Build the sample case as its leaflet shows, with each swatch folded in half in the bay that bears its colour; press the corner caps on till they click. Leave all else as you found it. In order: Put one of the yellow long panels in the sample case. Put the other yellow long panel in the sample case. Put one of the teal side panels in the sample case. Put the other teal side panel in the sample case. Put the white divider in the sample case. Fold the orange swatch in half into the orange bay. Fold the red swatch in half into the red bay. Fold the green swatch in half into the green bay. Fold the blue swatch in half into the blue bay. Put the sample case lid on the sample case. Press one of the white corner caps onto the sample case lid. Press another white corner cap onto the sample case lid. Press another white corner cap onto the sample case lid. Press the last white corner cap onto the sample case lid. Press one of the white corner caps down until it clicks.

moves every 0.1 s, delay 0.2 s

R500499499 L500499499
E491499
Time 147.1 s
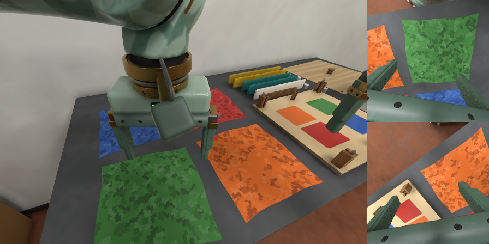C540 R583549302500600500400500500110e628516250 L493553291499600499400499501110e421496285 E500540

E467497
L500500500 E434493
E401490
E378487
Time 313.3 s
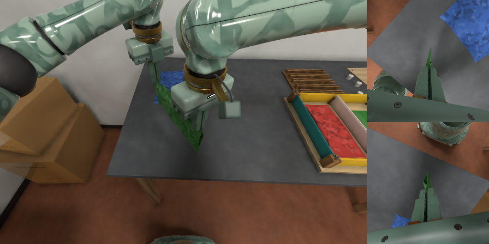C552 R508576305501600500416501445003e579508299 L479577350499600499585501553003e424536306 E500552

L500499499
hold
hold
hold
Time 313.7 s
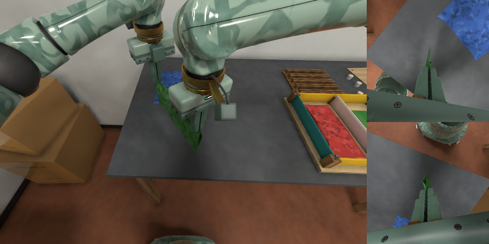C552 R507576304501600500415500448003e578508299 L480577351499600499586501551003e425537306 E500552

hold
hold
hold
hold
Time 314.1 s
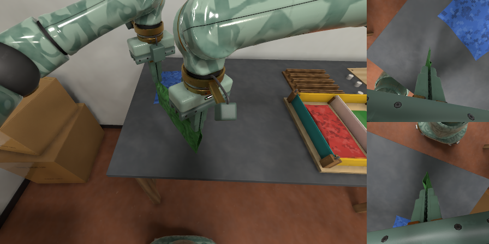C552 R507576304501600500415500448003e578508299 L480577351499600499586501551003e425537306 E500552

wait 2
B501499499
B502496497
B504492495
B506489492
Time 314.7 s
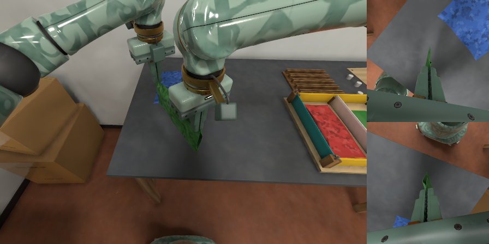C552 R508576304501600500415500448003e579508299 L480577351499600499586501551003e425537306 E500552

B508485489
B510482487
B512479485
B513476483
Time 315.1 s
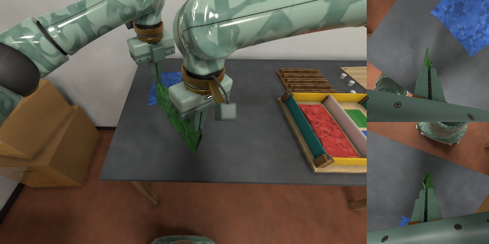C552 R508576304501600500415501448003e579508299 L480577351499600499586501551003e425537306 E500552

B514473481
B516470479
B518467477
B519465475
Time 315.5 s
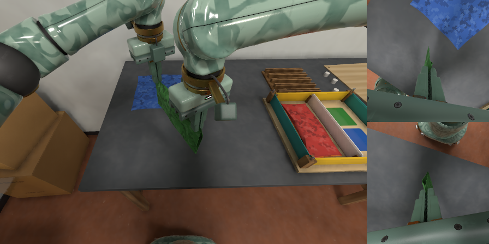C552 R508576304501600500415500448003e579508299 L480577351499600499586501551003e425537306 E500552

B519463473
B520462472
L500499499 B521460471
Le501504500 B522458471
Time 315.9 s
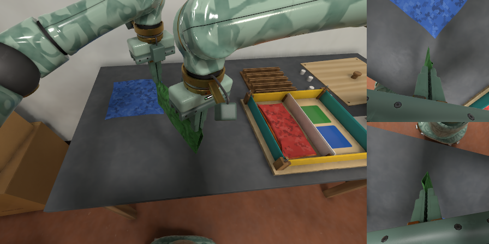C552 R508576304501600500415500448003e579508299 L480577351499600499586501551003e425537306 E500552

B523457470
B523456469
B523456468
B523455468
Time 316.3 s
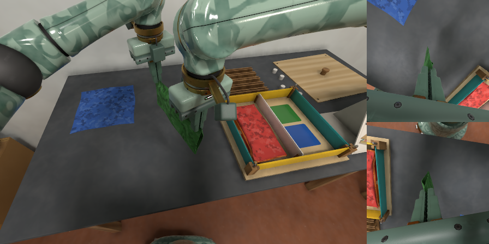C552 R508576304501600500415500448003e578508299 L480577351499600499586501551003e425538306 E500552

B523455468
B523456469
B523457470
B523457470
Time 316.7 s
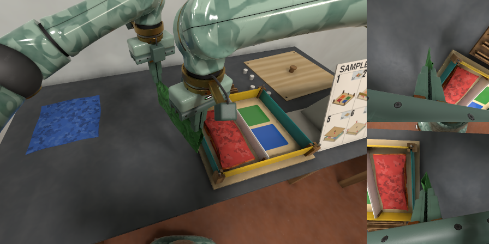C552 R508576304501600500415500448003e579508299 L480577351499600499586501551003e425538306 E500552

B522458470
B521460471
B520462473
B519464475
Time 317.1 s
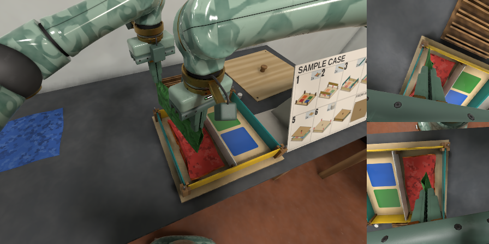C552 R508576304501600500415500448003e578508299 L480577351499600499586501551003e425538306 E500552

B518466476
B517469477
B516471479
B514474481
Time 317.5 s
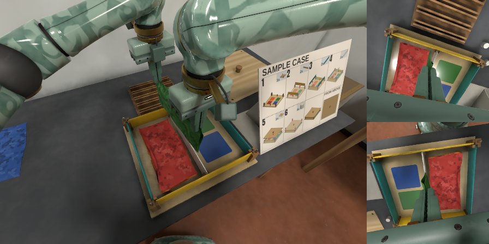C552 R507576304501600500415500448003e578508299 L480577351499600499586501551003e425538306 E500552

B512477484
B511480486
B509483488
B507487490
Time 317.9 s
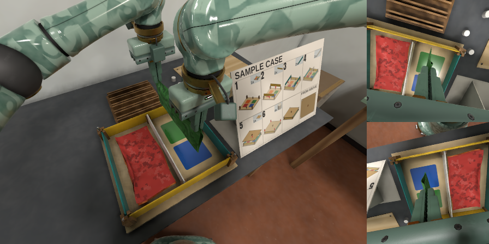C552 R507576304501600500415500448003e578508299 L480577351499600499586501551003e425538306 E500552

B505490493
B504493495
hold
hold
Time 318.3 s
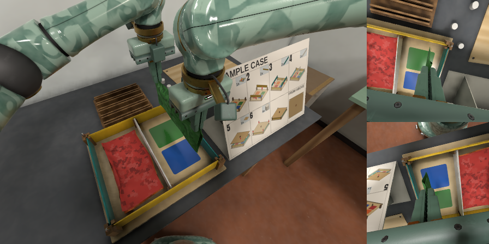C552 R507576304501600500415500448003e578508299 L480577351499600499586501551003e425538306 E500552

hold
hold
hold
hold
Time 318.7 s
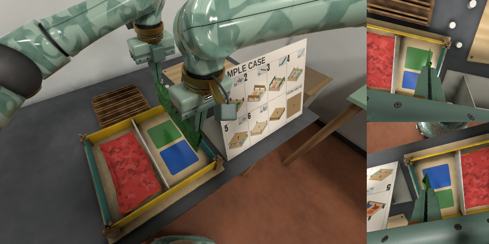C552 R508576304501600500415500448003e579508299 L480577351499600499586501551003e425538306 E500552

hold
hold
hold
hold
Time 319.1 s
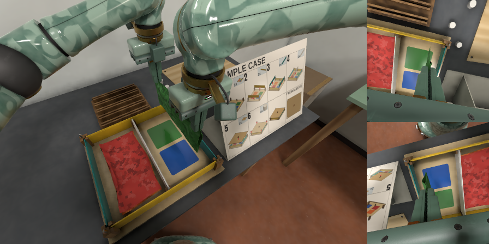C552 R507576304501600500415500448003e578508299 L480577351499600499586501551003e425538306 E500552

hold
hold
hold
hold
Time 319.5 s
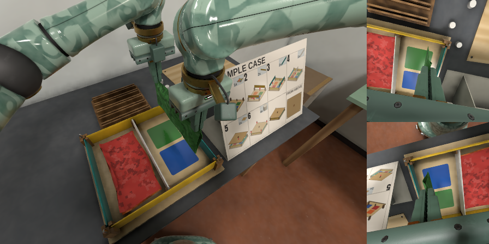C552 R507576304501600500415500448003e578508299 L480577351499600499586501551003e425538306 E500552

hold
hold
hold
hold
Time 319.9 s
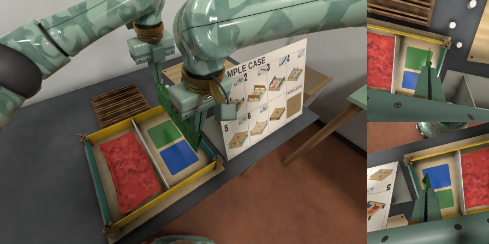C552 R507576304501600500415500448003e578508299 L480577351499600499586501551003e425538306 E500552

hold
hold
hold
hold
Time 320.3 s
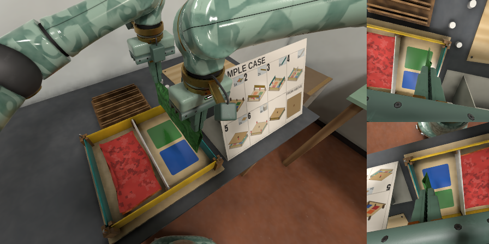C552 R507576304501600500415500448003e578508299 L480577351499600499586501551003e425538306 E500552

R503500501 L503500501
R507501502 L506500502
R511502504 L511501504
R514502506 L514502506
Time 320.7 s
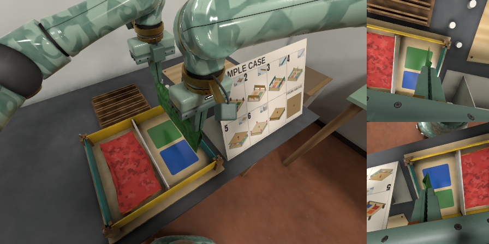C552 R508576305501600500415500448003e579508299 L480577351499600499586501551003e426538307 E500552

R515503507 L515503506
R516503507 L516502507
R516503506 L516502507
R517503506 L516502507
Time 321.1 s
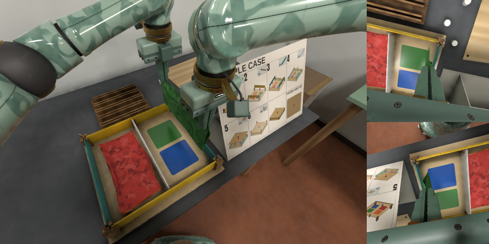C552 R513577307500600500415500448003e584510298 L486578353499600499586501551003e432538307 E500552

R516503507 L516503506
R516503507 L516503506
R515505506 L514504506
R513508505 L513507506
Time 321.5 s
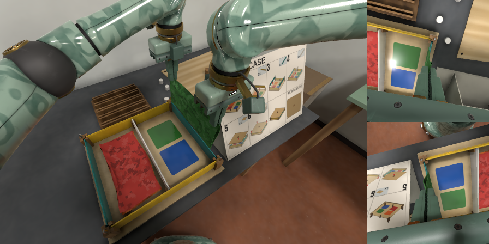C552 R520578310500600500415500447003e590512296 L492579357499600499586501551003e442538307 E500552

R508512503 L508512504
R503516501 L503515502
R500517500 L500517500
R499517499 L499517499
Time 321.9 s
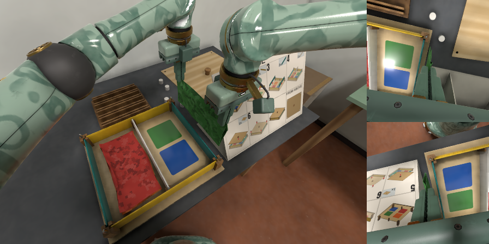C552 R525582313500600499415500447003e595515295 L498583359499600499586501551003e449539307 E500552

R498517498 L497517498
R496516497501500500500 L495516497
R491512495501500499500 L491512494501500499500
R487508492501500499500 L488508492501499498500
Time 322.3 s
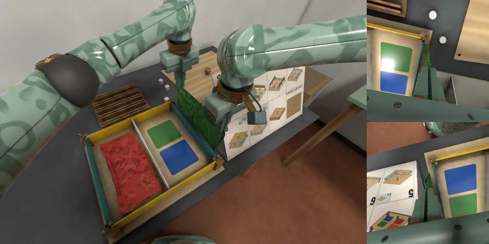C552 R525590312500600499415500447003e594520297 L497590359499600500586501551003e448543307 E500552

R485505490501500498500 L486505491501500497500
R486504490502500498500 L486505490501500498500
R486505491502500498500 L486505491501500498500
R486506491 L486506491501500498500
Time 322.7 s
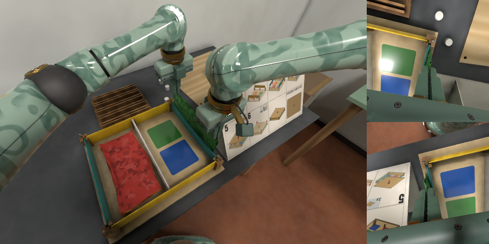C552 R521594310502600501415503447003e589521299 L493595356502600501586498551003e439548307 E500552

R487508492501500498500 L487507492501500498500
R488509492501500498500 L487510492501500498500
R488510492501500498500 L488510492501500498500
R488510492502500498500 L488510492501500498500
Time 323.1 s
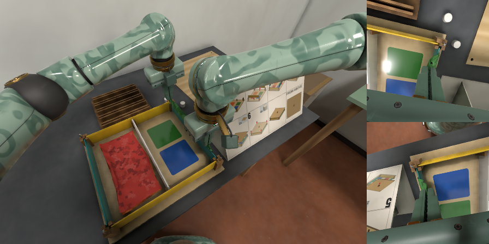C552 R515597306505600503415506447003e581521302 L487597352505600503586495551003e429552305 E500552

R488511492502500498500 L489510493501500498500
R488511492501500498500 L489511493501500498500
R489511493501500498500 L489512493502500498500
R490512493502500498500e481507503 L489513493502500497500
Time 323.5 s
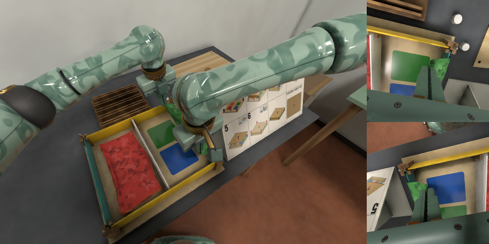C552 R510602303509599505416510447003e573522304 L482602349508600504586491551003e421557303 E500552

R490513493502500498500e482509503 L490513493
R491513494502500498500e481509502 L491513494501500498500
R492513494501500498500e481509501 L491513495501500498500
R491513494501500498500e482508501 L491513494501500498500
